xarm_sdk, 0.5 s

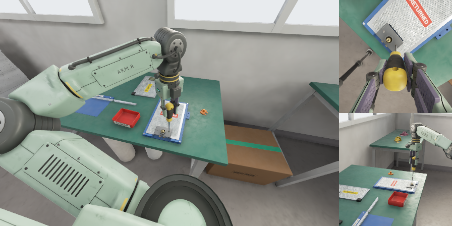R 555 95 191, 0 0 -100, 74 -67 0, 31. Base. Head 13 47. Camera 233 18 530, 67 16 -73, 23 -97 0
arm.set_servo_cartesian([555.5, 95.5, 191.1, -180.0, -0.2, 48.1])
arm.set_gripper_position(219)
base.move(0.0, 0.0, 0.0)
head.move(13.3, 46.9)

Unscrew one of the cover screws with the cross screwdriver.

arm.set_servo_cartesian([559.7, 92.3, 189.2, -180.0, -0.2, 114.1])
arm.set_gripper_position(153)
